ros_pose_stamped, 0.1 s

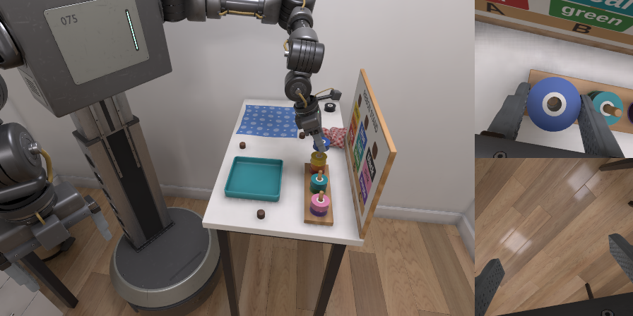R 485 -315 1048, 0 0 -100, 0 100 0, 110. L 564 376 917, 36 22 -91, 52 -85 0, 49. Base. Camera 878 -301 1451, -55 54 -63, 73 68 -6
right_pose: {position: {x: 0.4846, y: -0.3152, z: 1.0477}, orientation: {x: 0.000, y: -1.000, z: 0.001, w: 0.000}}
right_gripper: {position: 0.1100}
left_pose: {position: {x: 0.5638, y: 0.3762, z: 0.9166}, orientation: {x: -0.940, y: -0.264, z: -0.208, w: 0.058}}
left_gripper: {position: 0.0490}
base: {forward: 0.0000, left: 0.0000, turn_left: 0.000}

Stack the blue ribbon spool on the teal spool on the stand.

right_pose: {position: {x: 0.4842, y: -0.3155, z: 1.0479}, orientation: {x: 0.000, y: -1.000, z: 0.000, w: 0.000}}
left_pose: {position: {x: 0.5883, y: 0.3335, z: 0.9191}, orientation: {x: -0.941, y: -0.260, z: -0.208, w: 0.055}}
left_gripper: {position: 0.0434}
base: {forward: 0.0002, left: 0.0000, turn_left: 0.000}
